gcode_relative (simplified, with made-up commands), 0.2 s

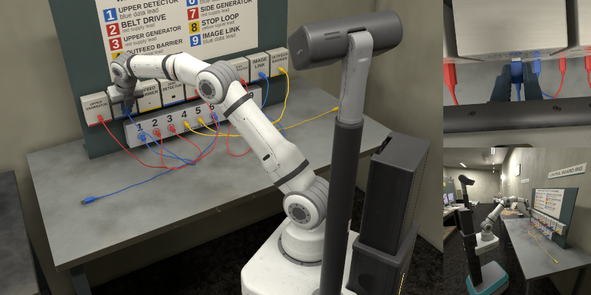R 805 -55 199, 39 -20 -90, -46 -89 0, 15. Base. Camera -336 871 936, 52 -66 -54, -81 -59 -6

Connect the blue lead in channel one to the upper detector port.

G91 G1 X2.9 Y-1.7 Z0.2 A0.0 B0.0 C0.0 S0.0
